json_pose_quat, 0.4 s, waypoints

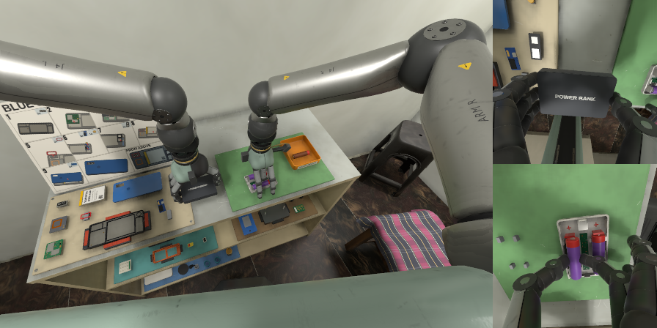R 506 -82 35, 0 1 -100, -97 -23 0, 10, tips 0 -15 144, 23 78 145, 0 13 145, -23 78 145. L 437 108 96, -1 1 -100, 24 -97 -1, 94, tips 0 57 145, 23 -54 147, 0 -55 147, -23 -55 147. Base. Camera 128 -7 625, 58 -5 -81, -9 -100 0
{"right": {"position": [0.506, -0.082, 0.035], "rotation": [0.003, -0.785, 0.620, 0.001], "gripper": 0.010, "thumb": [0.000, -0.015, 0.144], "index": [0.023, 0.078, 0.145], "middle": [0.000, 0.013, 0.145], "ring": [-0.023, 0.078, 0.145]}, "left": {"position": [0.437, 0.108, 0.096], "rotation": [0.006, -0.993, -0.122, 0.002], "gripper": 0.094, "thumb": [0.000, 0.057, 0.145], "index": [0.023, -0.054, 0.147], "middle": [0.000, -0.055, 0.147], "ring": [-0.023, -0.055, 0.147]}, "base": [0.000, 0.000, 0.000]}

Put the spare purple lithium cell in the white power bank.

{"right": {"position": [0.507, -0.082, 0.029], "rotation": [0.004, -0.784, 0.620, 0.003], "gripper": 0.000, "thumb": [0.000, 0.014, 0.128], "middle": [0.000, -0.027, 0.118], "ring": [-0.023, 0.077, 0.145]}, "left": {"rotation": [0.002, -0.993, -0.122, 0.002], "gripper": 0.079, "thumb": [0.000, 0.022, 0.143], "index": [0.023, -0.034, 0.147], "middle": [0.000, -0.034, 0.147], "ring": [-0.023, -0.034, 0.147]}, "base": [0.000, -0.001, -0.001]}
